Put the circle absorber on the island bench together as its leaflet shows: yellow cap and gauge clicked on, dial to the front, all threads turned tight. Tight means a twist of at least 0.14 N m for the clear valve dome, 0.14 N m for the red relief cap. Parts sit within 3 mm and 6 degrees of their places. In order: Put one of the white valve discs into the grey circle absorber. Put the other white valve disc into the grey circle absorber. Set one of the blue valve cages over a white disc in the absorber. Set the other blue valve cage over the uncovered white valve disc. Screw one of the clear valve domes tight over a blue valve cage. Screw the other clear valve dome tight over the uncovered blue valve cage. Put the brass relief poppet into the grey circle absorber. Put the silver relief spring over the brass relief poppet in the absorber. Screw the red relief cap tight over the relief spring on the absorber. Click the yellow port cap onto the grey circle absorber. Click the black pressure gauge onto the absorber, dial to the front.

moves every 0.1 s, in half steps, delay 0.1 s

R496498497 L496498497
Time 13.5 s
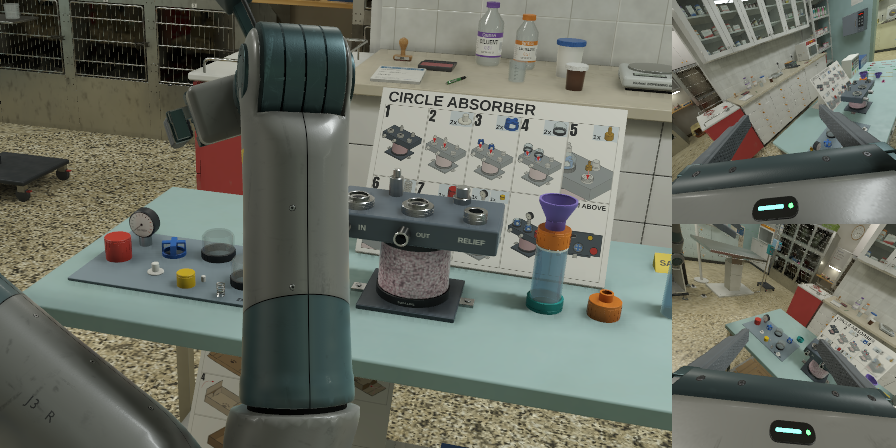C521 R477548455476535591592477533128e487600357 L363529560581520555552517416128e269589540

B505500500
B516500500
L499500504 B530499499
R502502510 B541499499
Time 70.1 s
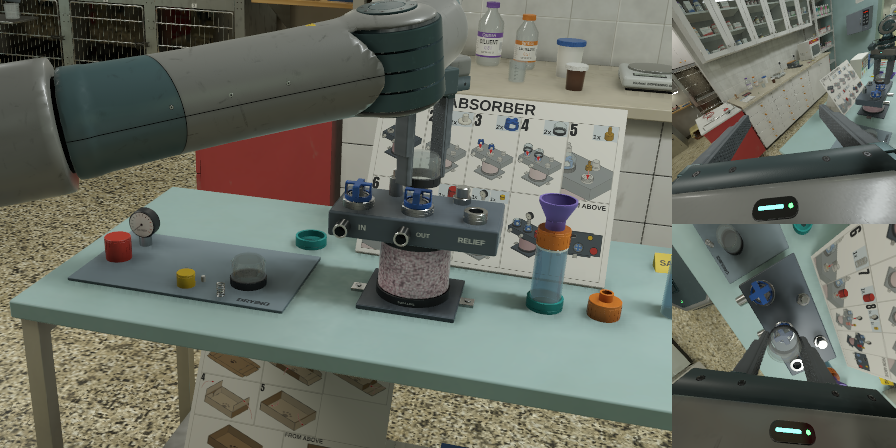C521 R534589531500600500578499562056e513530448 L374529583581520554552517416128e280588562

hold
hold
hold
R496496499
hold
R494496499
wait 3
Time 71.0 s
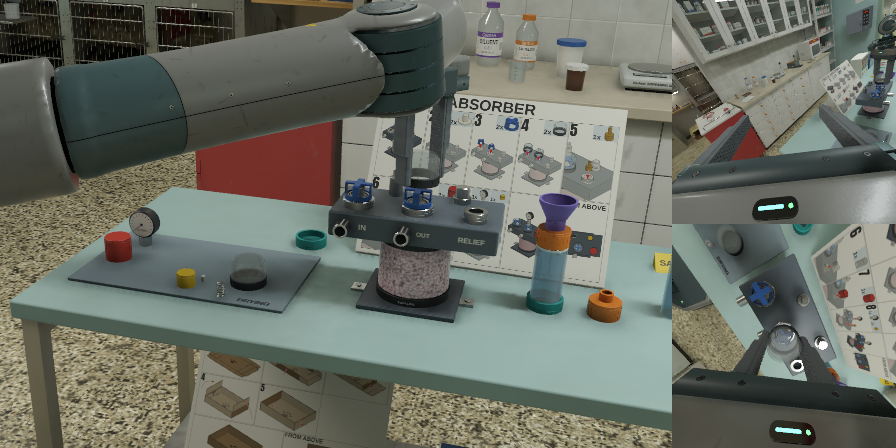C521 R533589531500600500578499562056e513530448 L374529583581520554552517416128e280588562

R498506500
R498514500
R498524500
R498528500
R498532498
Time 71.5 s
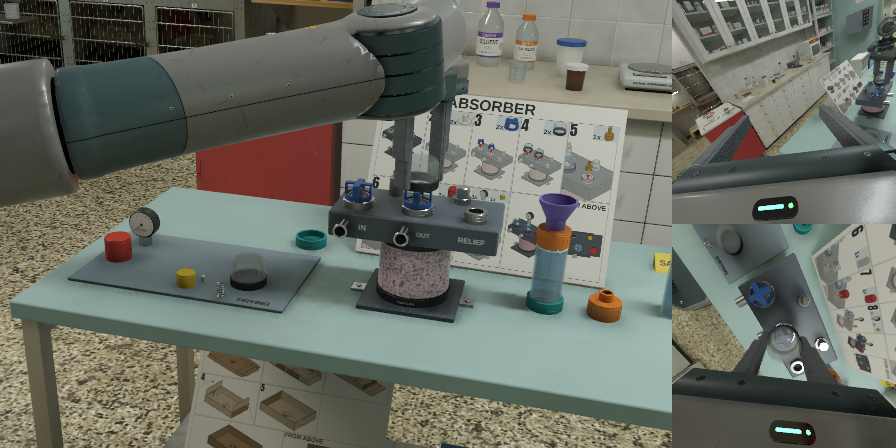C521 R533592532500600500578500562056e513532448 L374529583581520554552517416128e280588562

R498536498
R498534498
R498528498
R496518499
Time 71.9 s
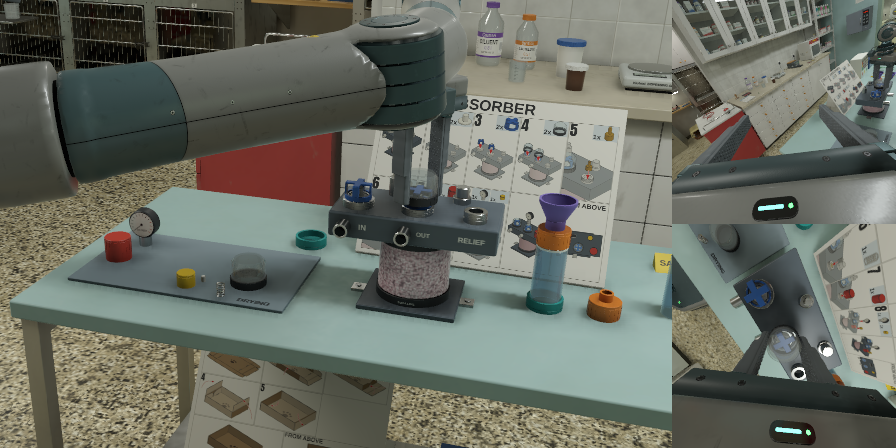C521 R533597531500600500578500562056e514534448 L374529583581520554552517416128e280588562

hold
R496502499
hold
hold
R496502499500542500500e497492508
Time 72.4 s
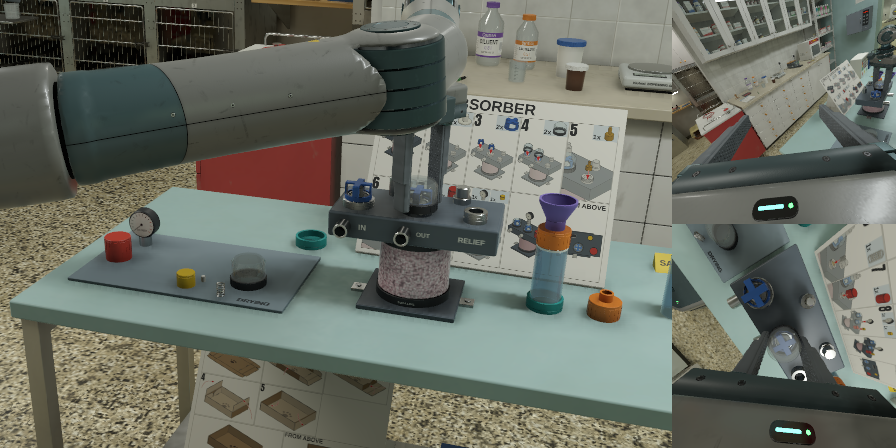C521 R534599531501600500578499562056e514535448 L374529582581520554552517416128e280589562

R496502499500584500500
R496502499500618500500
R496502499500632500500
R496502499500636500500
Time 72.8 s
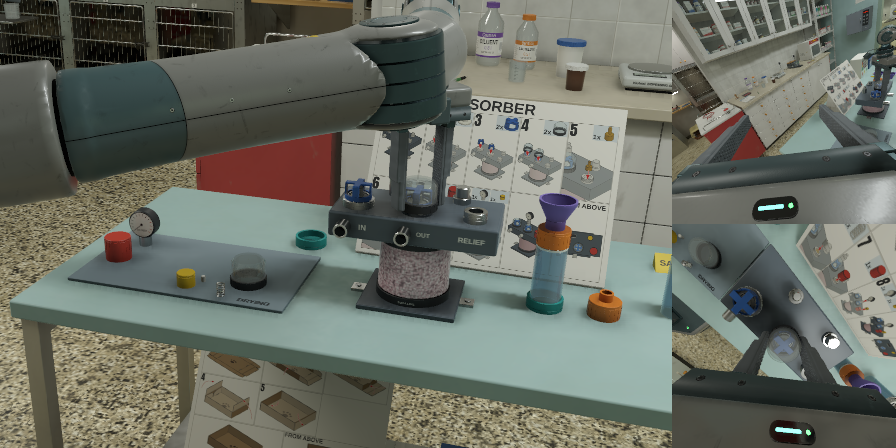C521 R534599531501600500594499533056e514534448 L374529582581520554552517416128e280589562

R496500499500638500500
R496500499500638500500
R496500499500638500500e496494510
R496500499500638500500
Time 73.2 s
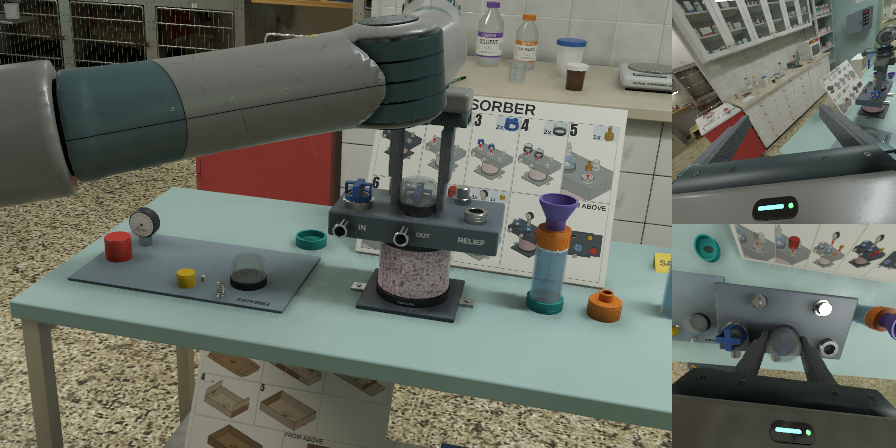C521 R534599531500600500592500460056e514534448 L374529583581520554552517416128e280589562

R494500499500638500500
R494500499500638500500
R494500499500638500500
R494500499500638500500
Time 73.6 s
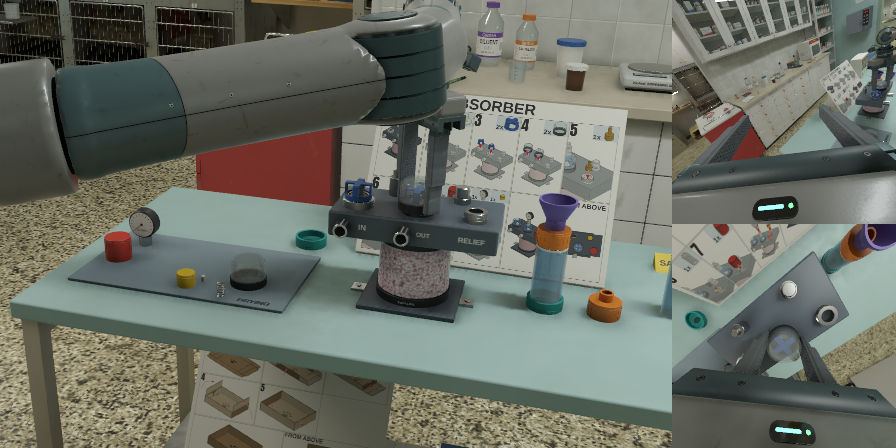C521 R534599531500600500531500405056e514532448 L374529583581520554552517416128e280589562

R494500499500638500500e497494508
R494500501500640500500
R494500501500640500500
R494500501500638500500
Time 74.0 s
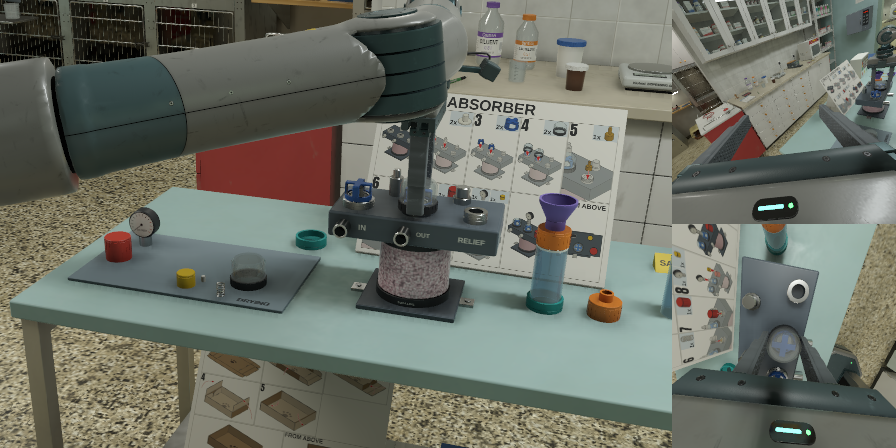C521 R534599531500600500457500410056e513531448 L374529582581520554552517416128e280588562

R494500501500636500500
R494500501500626500500
R496500501500610500500e495492505
R496500501500574500500
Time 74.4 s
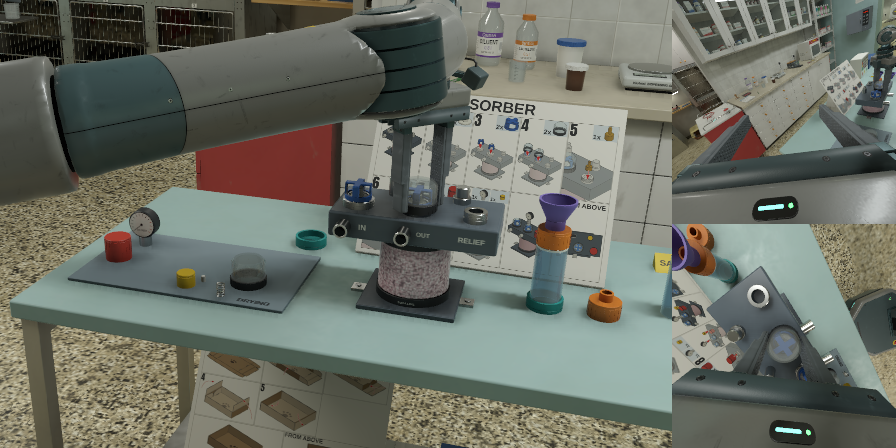C521 R534600531500600500408500461056e513531448 L374529582581520554552517416128e280589562

R496498501500542500500
hold
hold
hold
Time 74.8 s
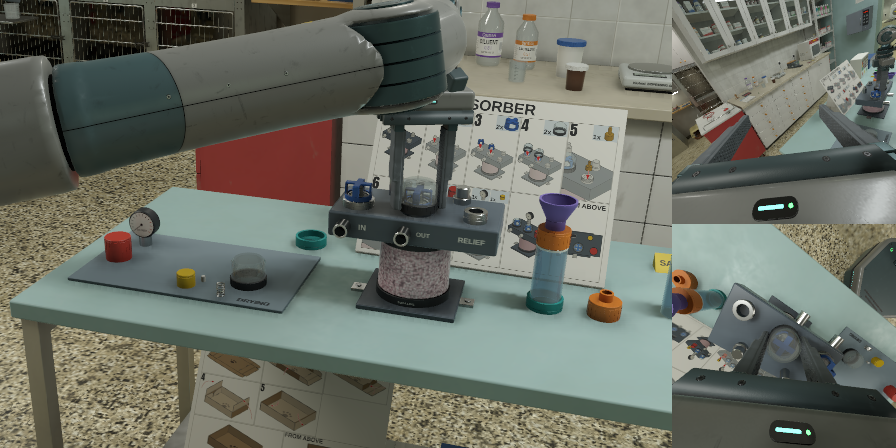C521 R534600531500600500401500484056e513530448 L374529582581520554552517416128e280589562

hold
R496498501500500500512
hold
hold
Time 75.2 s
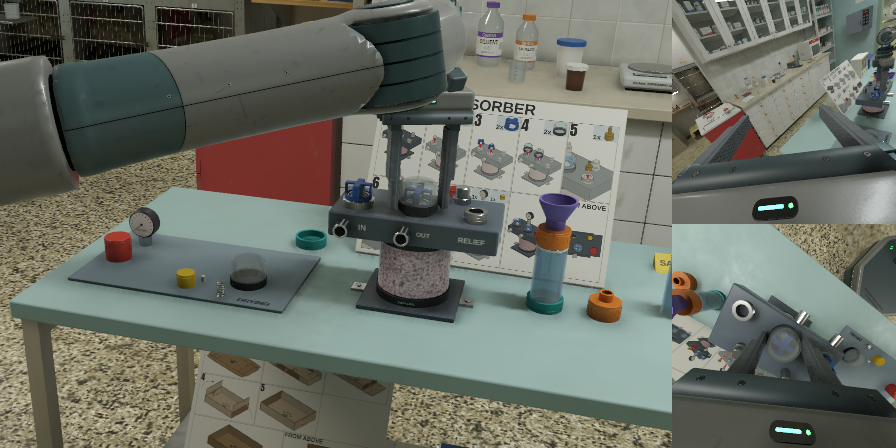C521 R533600532500600500401500485068e513530449 L374529583581520554552517416128e280589562

hold
R497498495500492500500
R499498496502456500500
R498498498502412500500
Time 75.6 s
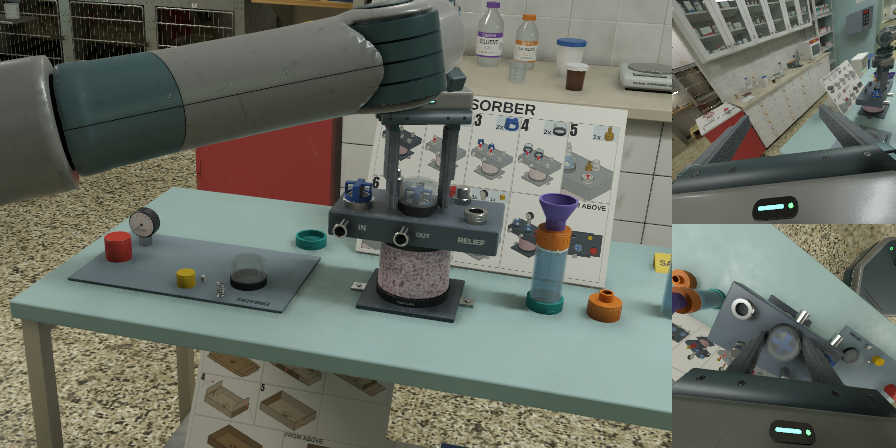C521 R533600532500600500402500479068e513530448 L374529583581520554552517416128e280588562

R498498500500378500500
R496498499500362500500
R496498499500358500500
R498498498500356500500
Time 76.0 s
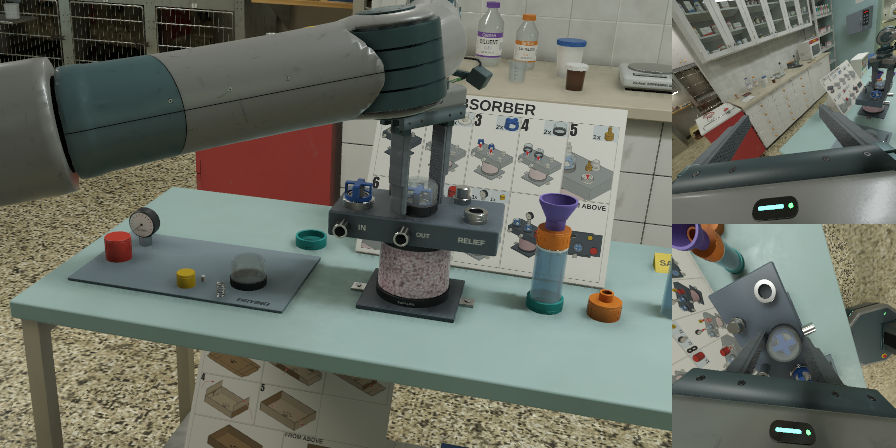C521 R533600532499600500439499421068e513532448 L374529583581520554552517416128e280588562

R498496498500354500500e497502506
R498496498500354500500
R498496500502354500500
R498498500502354500500
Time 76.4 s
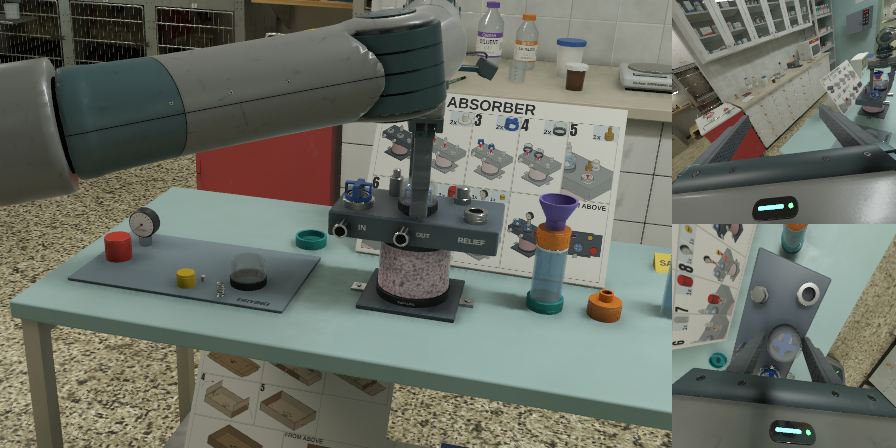C521 R533600532500600499514499401068e513532449 L374529583581520554552517416128e280588562

R498498498500354500500
R498498498500354500500
R498498498500354500500
R498498500500354500500e497500506
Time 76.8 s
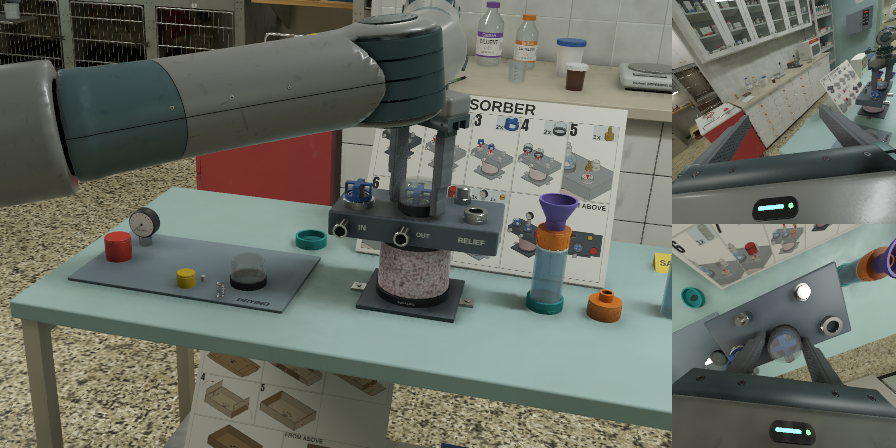C521 R533600532500600499581500441068e514534449 L374529583581520554552517416128e280588562

R498498498500354500500
R498498498500356500500
R498496500502356500500
R498496500500354500500
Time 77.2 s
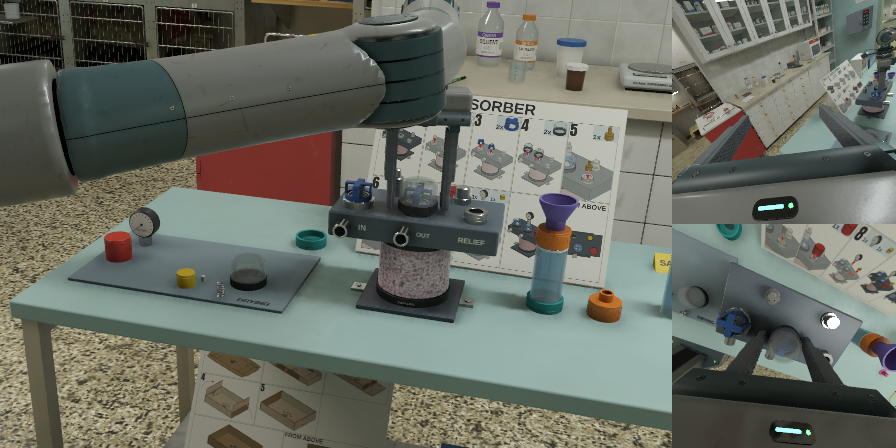C521 R533600531500600499600500507068e514533448 L374529583581520554552517416128e280588562

R498498498500354500500
R496498497500354500500
R496498497500354500500
R496498497500356500500e499502508
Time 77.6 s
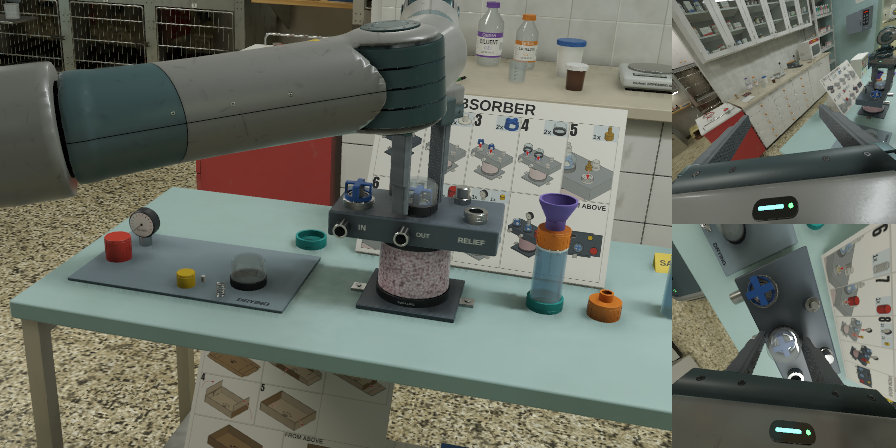C521 R533600531500600500556500583068e514535448 L374529583581520554552517416128e280588562

R498496500500368500500
R498496500500386500500
R498496500500422500500
hold
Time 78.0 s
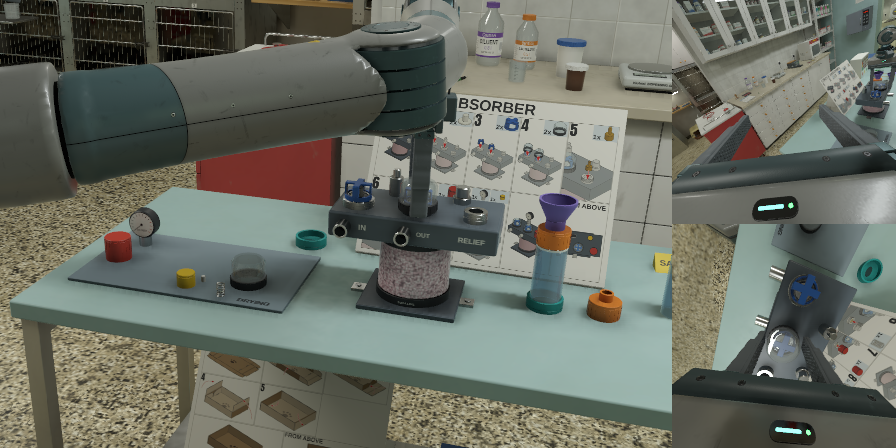C521 R533600532500600500499500600068e514535448 L374529583581520554552517416128e280588562

R498498498500482500500
R498498498500494500483
hold
hold
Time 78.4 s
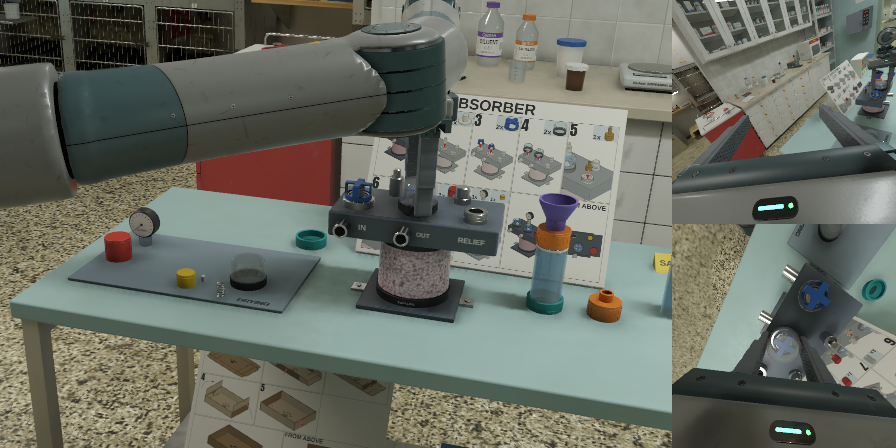C521 R533600531500600500487500599056e514535448 L374529582581520554552517416128e280588562

hold
R498498500500508500495
R498498500500546500500
R498498500500588500500
R498498500500622500500
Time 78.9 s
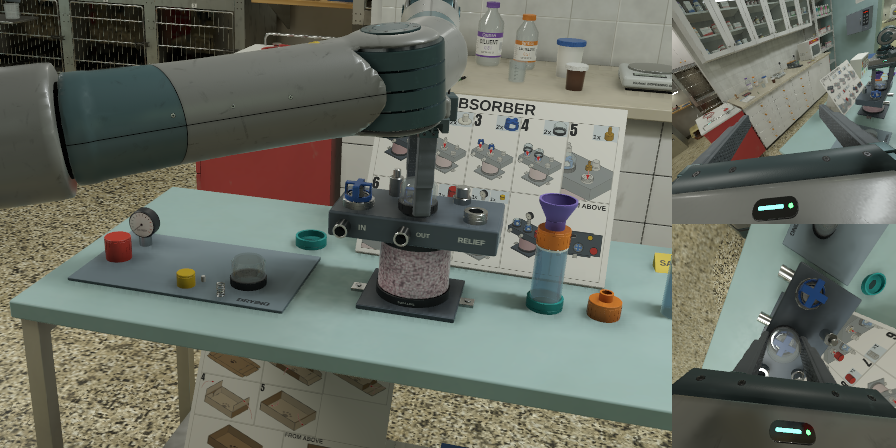C521 R533600531500600500506500600056e514535448 L374529583581520554552517416128e280589562

R498498500500638500500e497494508
R498498500500644500500
R498498500500646500500
R496498499500646498500
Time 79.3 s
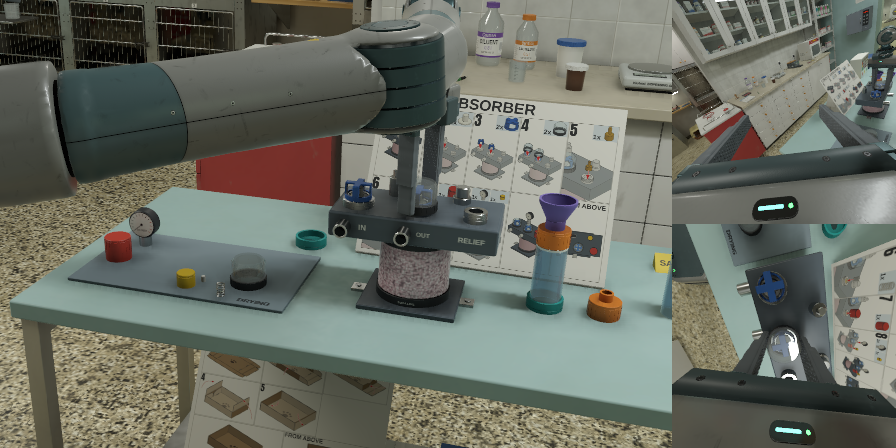C521 R533600531500600500574500568056e514535448 L374529583581520554552517416128e280588562

R496498499500646498500
R496498499500646500500
R496498499500646500500e496492510
R496498499500646500500
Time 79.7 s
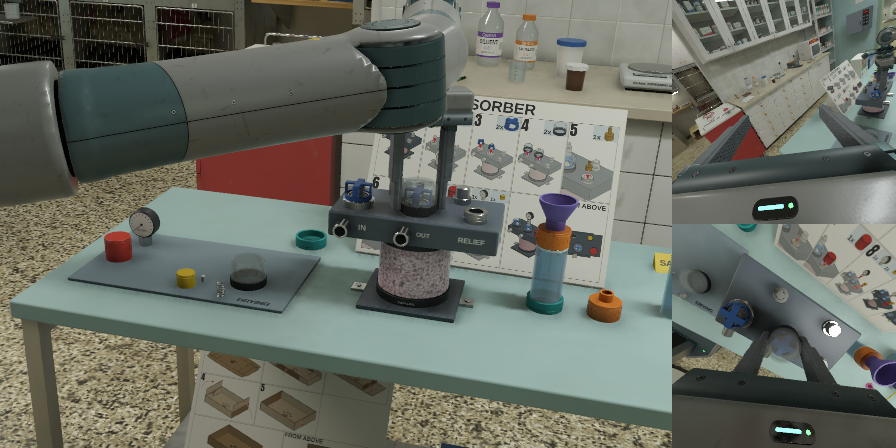C521 R534600531500600500600500504056e514534448 L374529583581520554552517416128e280588562

R496498499500646500500
R494498499500646500500
R494498499498646500500
R494498499498646500500
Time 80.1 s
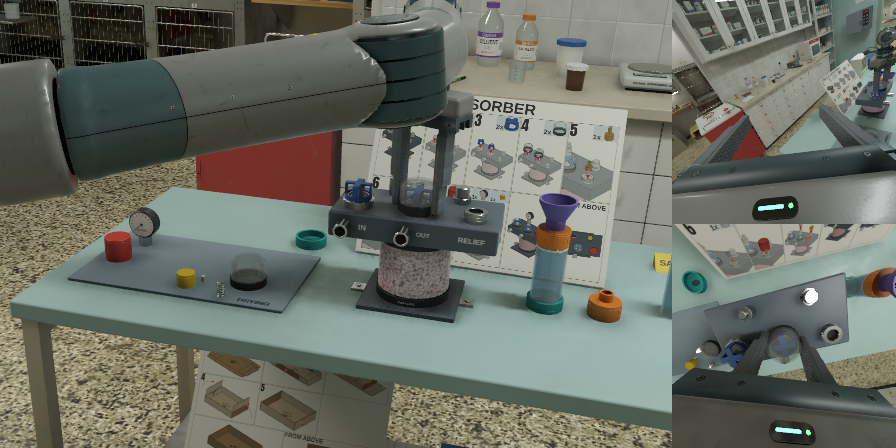C521 R534600531500600500565500424056e514533448 L374529582581520554552517416128e280588562

R494498499498646500500e494492509
R494498499500646500500
R494498499500646500500
R494498499500646500500
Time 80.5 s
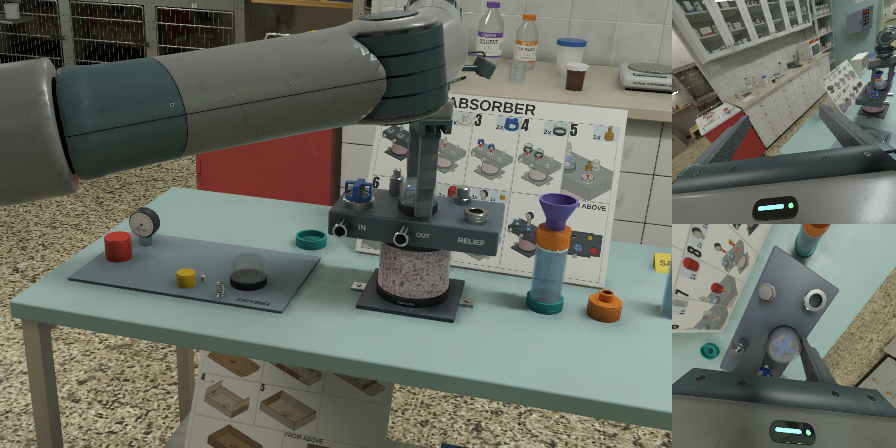C521 R534600531500600500500500400056e514532448 L374529582581520554552517416128e280589562

R494498501500646500500
R494498501500646500500
R494498501500644500500e496494512
R494498501500634502500
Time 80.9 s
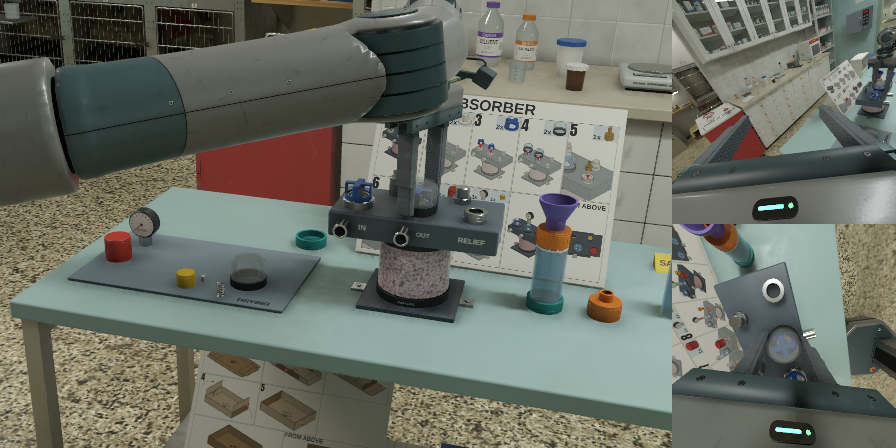C521 R534600531500600500422500438056e514532448 L374529582581520554552517416128e280589562

R494498501500616500500
R494498501500578500500
R496498501500544500500
hold
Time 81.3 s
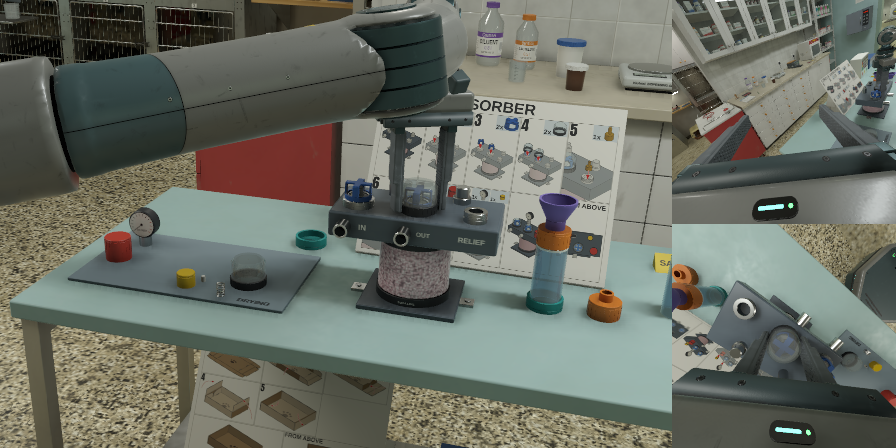C521 R534600531500600500401500484056e513531448 L374529582581520554552517416128e280589562

hold
hold
hold
R496498501500498500512
hold
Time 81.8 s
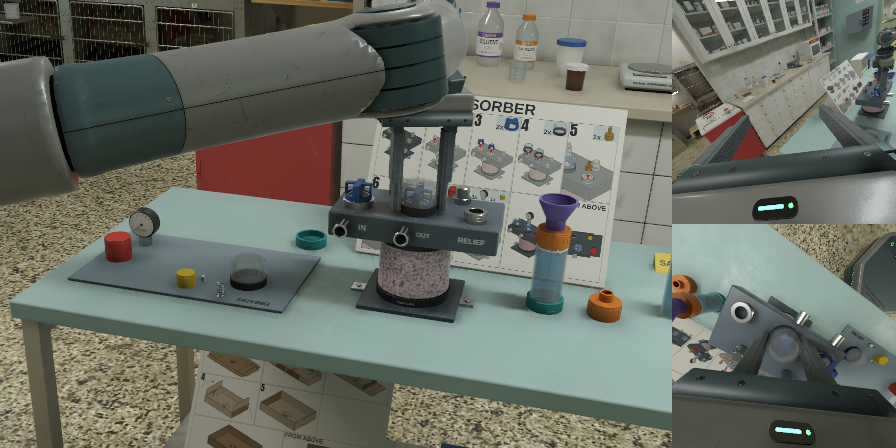C521 R534600531500600500401500487056e513531448 L374529582581520554552517416128e280589562

hold
hold
R496496497500492500500
R498496498500454500500
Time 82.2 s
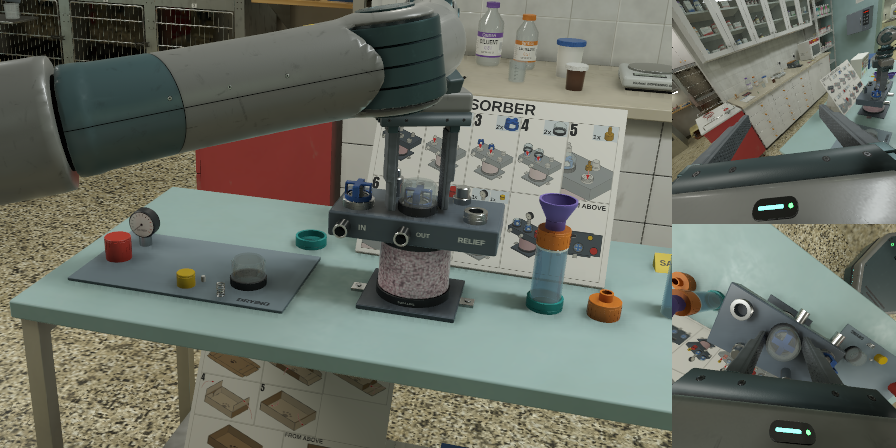C521 R533600532500600500401500486068e513531448 L374529583581520554552517416128e280589562

R498498498500408500500
R498498498500374500500e498504510
R498498498500358500500
R498496500500352500500
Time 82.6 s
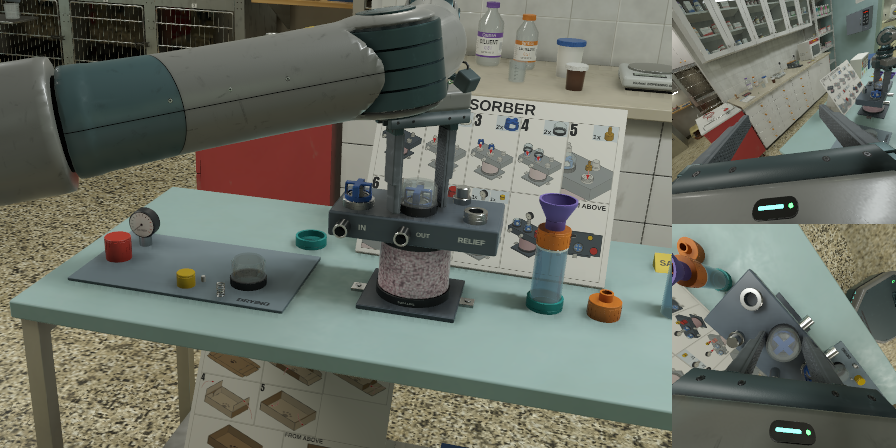C521 R533600531500600500418500442068e513531448 L374529583581520554552517416128e280588562

R498496500500348500500
R498498498500348500500
R498498498500348500500
R498498498500348500500e499506508
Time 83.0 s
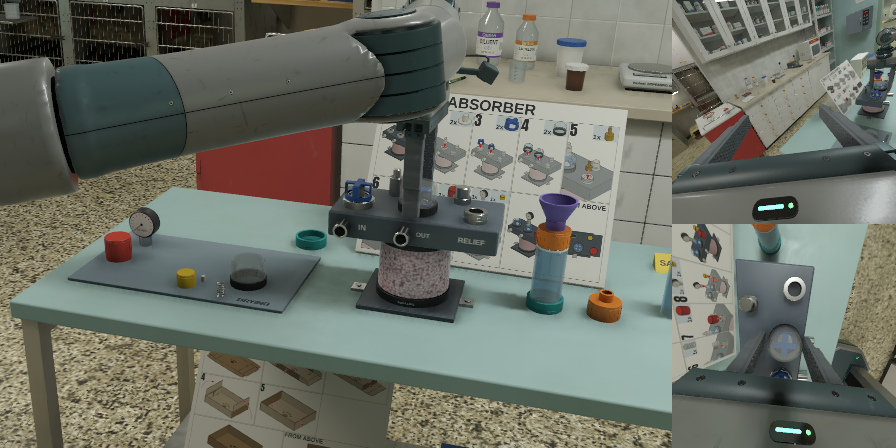C521 R533600532500600500477500403068e513532449 L374529583581520554552517416128e280588562

R498498498500348500500
R498498498500348500500
R496498497500348500500
R496498499500348500500
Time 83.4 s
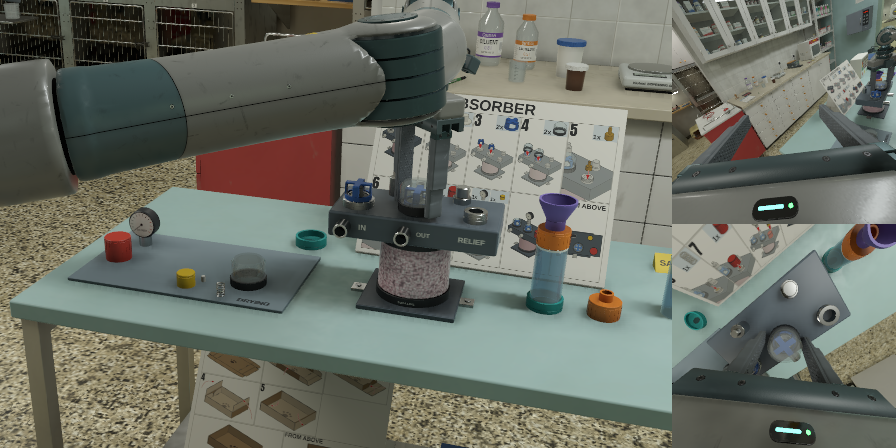C521 R533600531500600499565499424068e514534448 L374529583581520554552517416128e280588562

R498496500500348500500e498504510
R498496500500348500500
R498496500500348502500
R498498498500348502500
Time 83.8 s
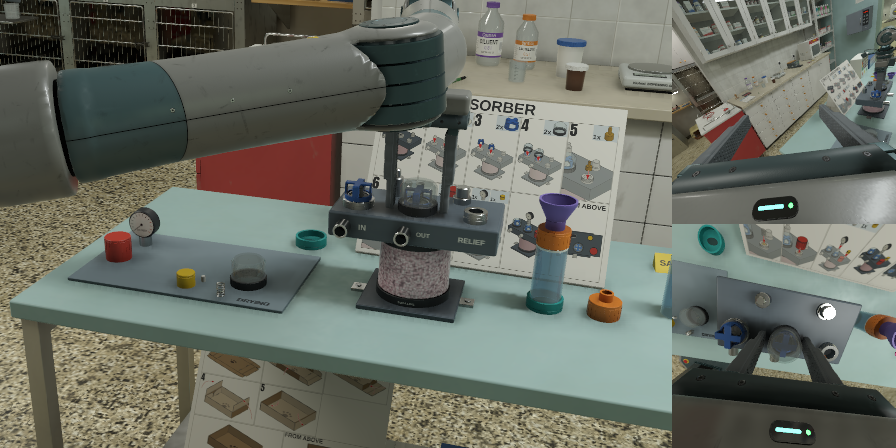C521 R533600532501600500600499497068e514534448 L374529583581520554552517416128e280588562

R498498498500348500500e499504506
R498498498500348500500
R498498498500348500500
R496498497500348500500
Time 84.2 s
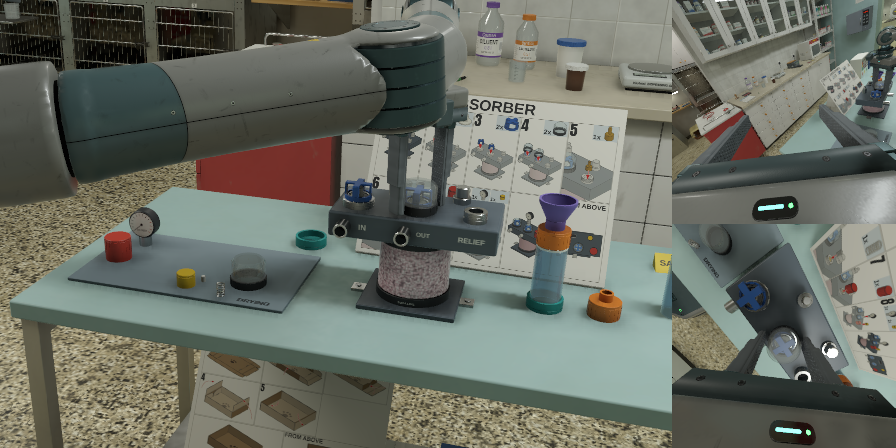C521 R533600532500600500576500565068e514535448 L374529583581520554552517416128e280588562

R496498499500348500500
R496496499500348500500e498504510
R498496500500348500500
R498498498500348500500
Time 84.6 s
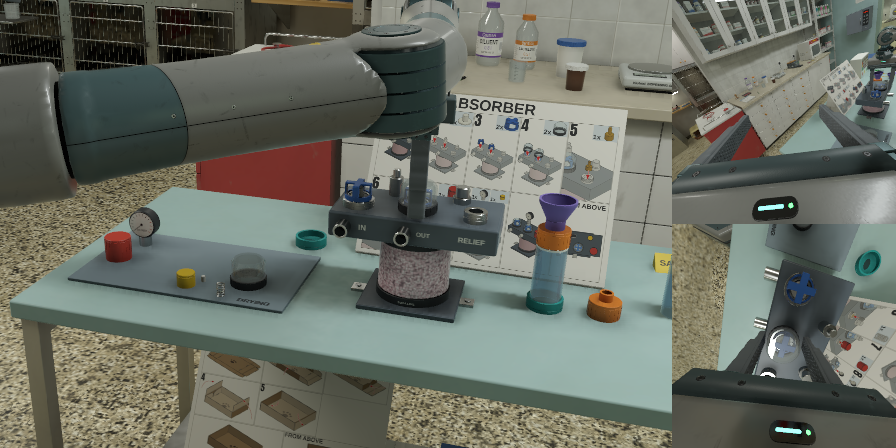C521 R533600532500600500493500600068e514536448 L374529583581520554552517416128e280588562

R498498498500350500500
R498498498500362500500
R498498500500380500500e496498510
R498498500500418500500
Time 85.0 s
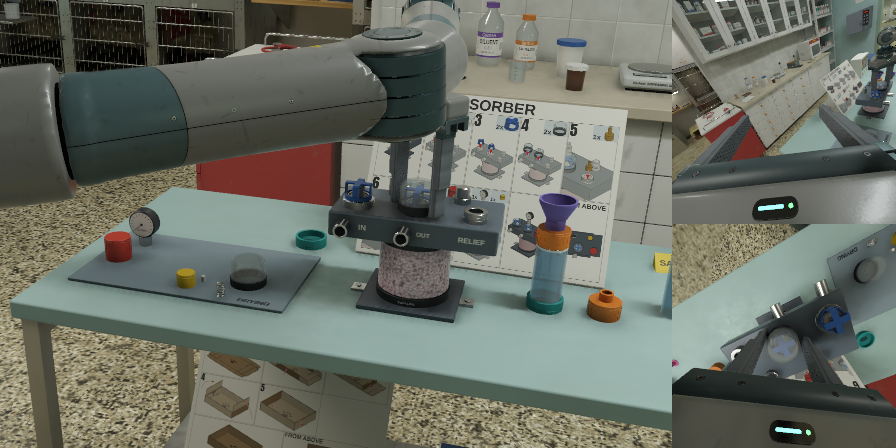C521 R533600532500600500423500564068e514537448 L374529583581520554552517416128e280588562

hold
R496496497500482500500
R496496497500494500483
hold
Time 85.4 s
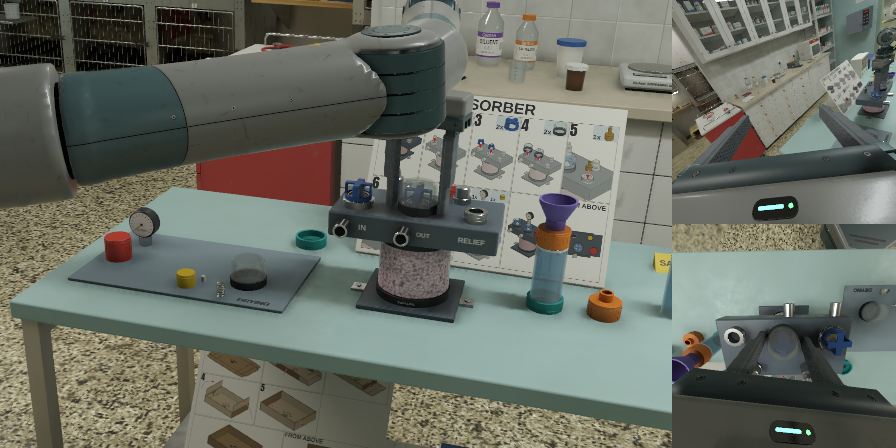C521 R533600532500600500409500541068e514536448 L374529583581520554552517416128e280588562

R496498499
hold
R496498499500508500500
R496498499500546500494
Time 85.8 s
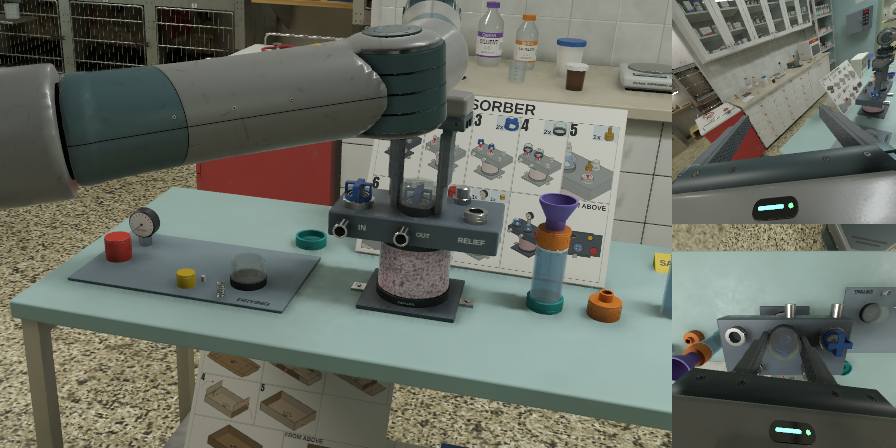C521 R534600531500600500409500541056e514536448 L374529583581520554552517416128e280588562

R496498499500590500500
R496498499500624500500
R496498499500640500500
R496498499500646500500
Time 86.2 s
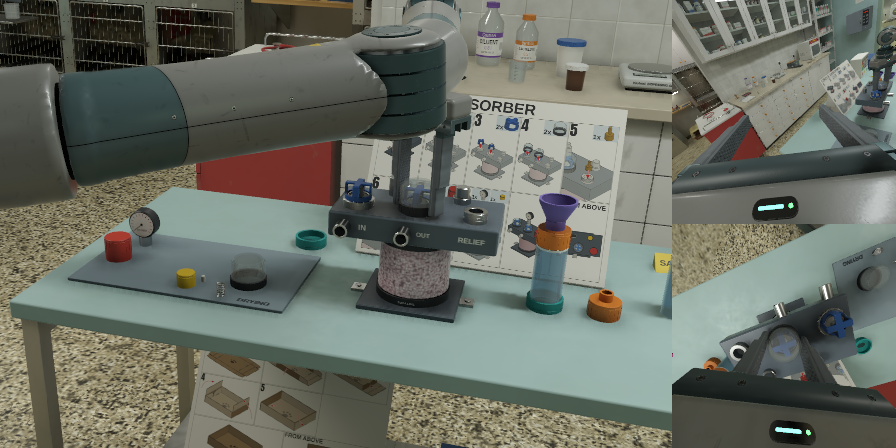C521 R534600531500600500445500583056e514536448 L374529583581520554552517416128e280588562

R494498499500650500500e497496506
R494498499500650500500
R494498499500650500500
R494498501500650500500
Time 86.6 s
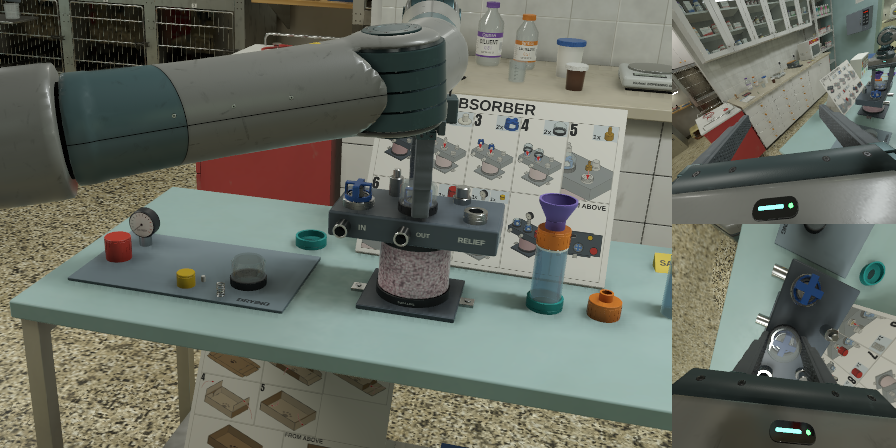C521 R534600531500600500523500597056e514535448 L374529583581520554552517416128e280588562

R494498501500650500500
R496498501500650500500e496494512
R496498501500650500500
R496498501500650500500
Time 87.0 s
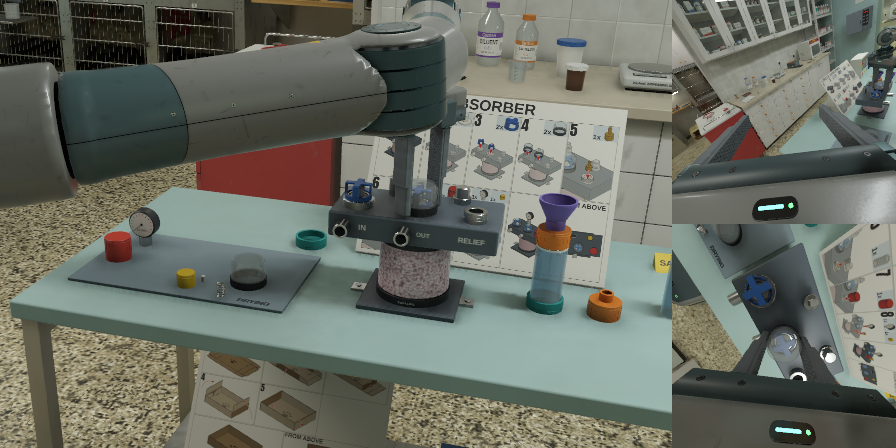C521 R534600531500600500587500550056e514535448 L374529582581520554552517416128e280588562

R496498501500650500500
R496498501500650500500
R496498501500650500500
R496498501500650500500e496492512
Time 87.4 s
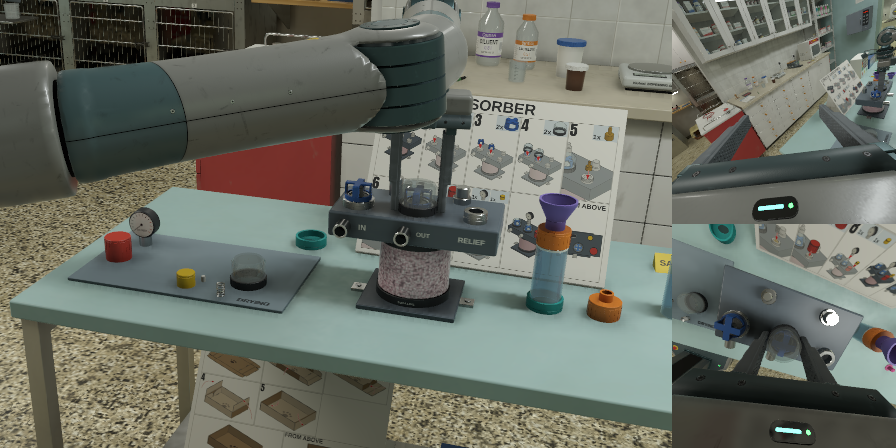C521 R534601531500600500598500481056e514534448 L374529582581520554552517416128e280589562

R496498501500650500500
R496498501500650500500
R496498501500646500500
R496498501500636500500
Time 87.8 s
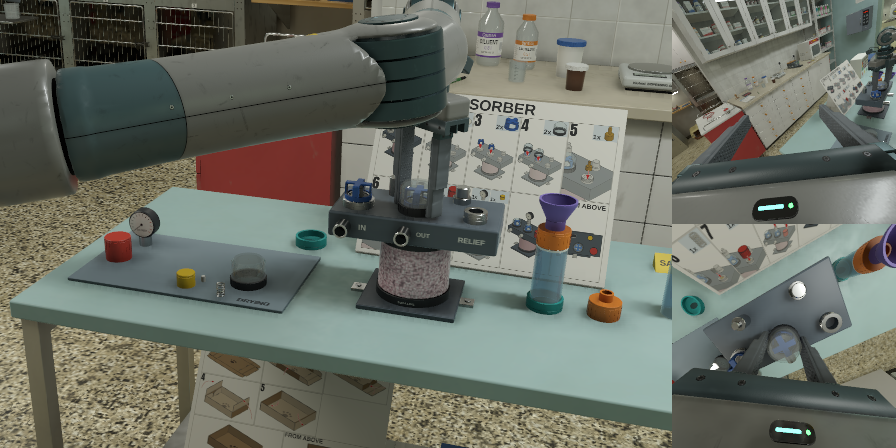C521 R533601531500600500553500415056e514533448 L374529582581520554552517416128e280589562

R496498501500618500500
R496498499500582500500
hold
R498498500500524500504
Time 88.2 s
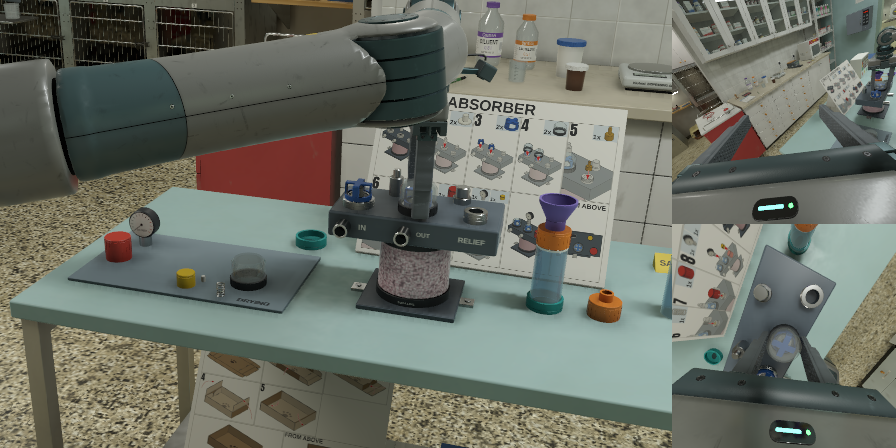C521 R533601531500600500497500400057e514533448 L374529583581520554552517416128e280589562

hold
R498498500500506500504
hold
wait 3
R498498500500502500514
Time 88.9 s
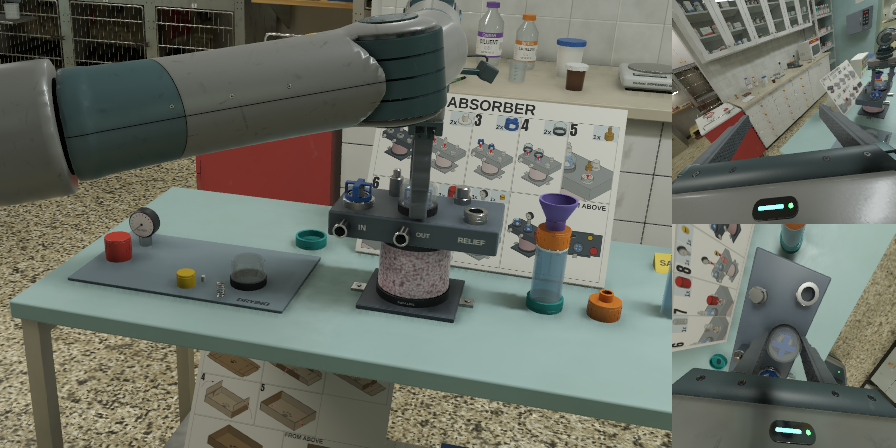C521 R533601531499600500492500400056e514533448 L374529583581520554552517416128e280588562

hold
R498496500
hold
hold
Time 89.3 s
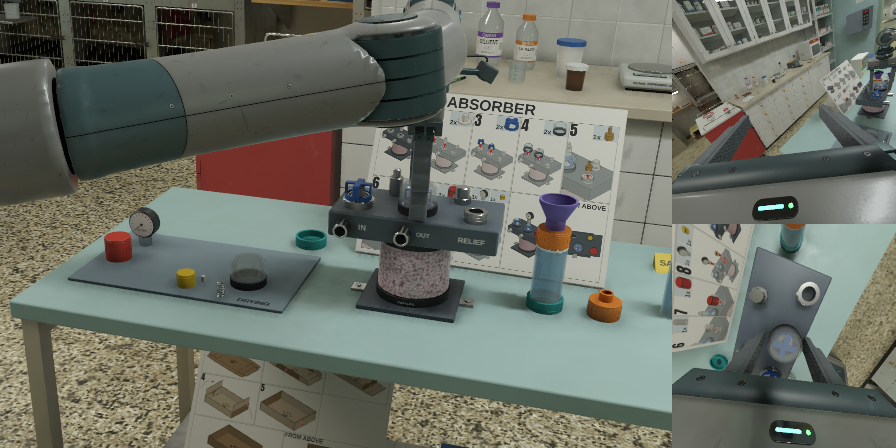C521 R533601532499600500492500400070e514533448 L374529583581520554552517416128e280588562

hold
hold
R496476497
R496454497
R496428499500498500500e490466511
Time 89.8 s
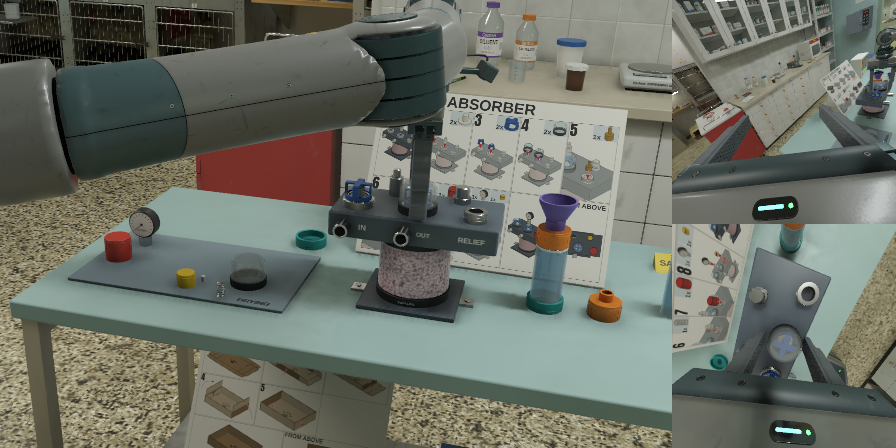C521 R533600532499600500492500400070e514533448 L374529583581520554552517416128e280588562

R494416499500494500504
R477416503500480500500
R457430505500468498500
R423460510500456498500
